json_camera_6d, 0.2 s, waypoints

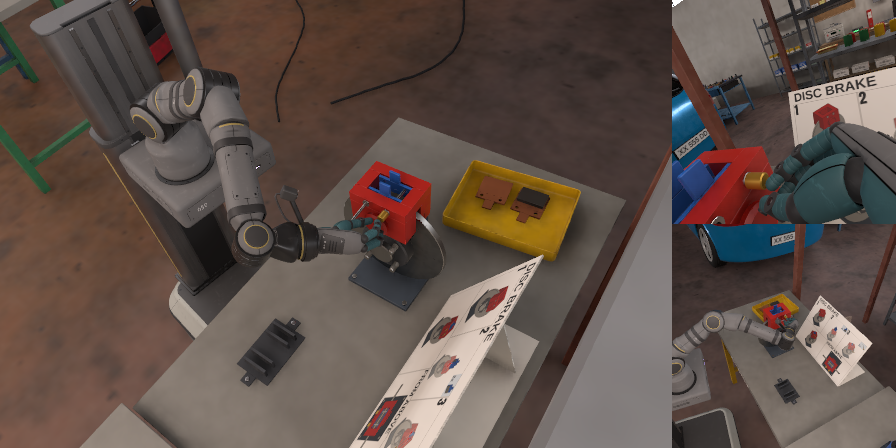R 63 0 935, 59 -34 73, 80 41 -45, 4, tips 13 31 105, 18 47 105, 3 48 106. Base. Camera 993, -12 -62 -77
{"arm": {"position": [0.063, 0.000, 0.935], "rotation": [0.146, -0.845, -0.514, 0.797, 0.408, -0.445], "gripper": 0.004, "thumb": [0.013, 0.031, 0.105], "index": [0.018, 0.047, 0.105], "middle": [0.003, 0.048, 0.106]}, "base": [0.000, 0.000, 0.000]}

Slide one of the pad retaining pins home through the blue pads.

{"arm": {"position": [0.053, 0.010, 0.928], "rotation": [0.146, -0.846, -0.512, 0.799, 0.406, -0.443], "gripper": 0.007, "thumb": [0.013, 0.031, 0.105], "index": [0.019, 0.053, 0.107], "middle": [0.003, 0.048, 0.106]}, "base": [0.000, 0.000, 0.001]}
